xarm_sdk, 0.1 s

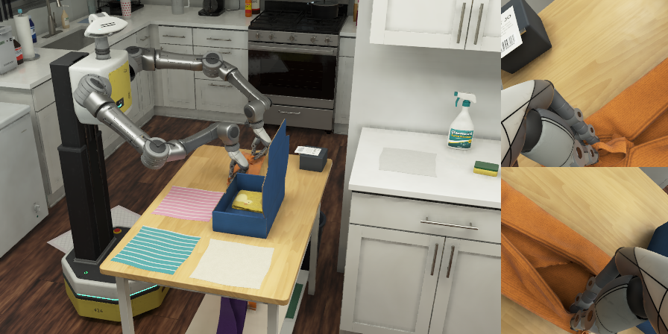R 667 -93 30, -42 0 -91, 91 0 -42, 0, tips 17 41 136, 25 54 136, 7 54 137, -11 52 131. L 727 125 39, -42 0 -91, -91 0 42, 0, tips 17 -40 135, 26 -54 135, 7 -53 136, -11 -51 131. Base. Camera 1223 -2333 1245, -19 87 -45, 98 21 0
right.set_servo_cartesian([666.8, -93.0, 29.9, -154.9, 0.0, 89.9])
right.set_gripper_position(0)
right.move_thumb(16.7, 40.7, 136.0)
right.move_index(25.2, 53.8, 135.6)
right.move_middle(6.6, 53.8, 137.0)
right.move_ring(-11.2, 51.6, 131.3)
left.set_servo_cartesian([726.8, 125.4, 39.2, 155.2, 0.0, -89.9])
left.set_gripper_position(0)
left.move_thumb(16.8, -40.3, 135.1)
left.move_index(26.0, -53.6, 135.3)
left.move_middle(6.7, -53.4, 136.1)
left.move_ring(-11.1, -51.5, 131.2)
base.move(0.0, 0.0, 0.0)

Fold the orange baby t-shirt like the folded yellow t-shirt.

right.set_servo_cartesian([663.8, -92.8, 30.8, -155.0, 0.0, 89.9])
right.move_thumb(18.7, 56.6, 131.2)
right.move_index(23.8, 48.6, 133.9)
right.move_middle(6.1, 48.5, 134.4)
right.move_ring(-11.2, 51.8, 131.3)
left.set_servo_cartesian([722.0, 126.2, 45.0, 155.2, 0.0, -89.9])
left.move_thumb(18.6, -52.8, 131.5)
left.move_index(23.9, -46.8, 133.1)
left.move_middle(6.2, -48.2, 133.6)
left.move_ring(-11.1, -51.4, 131.2)
base.move(-0.1, 0.0, 0.0)
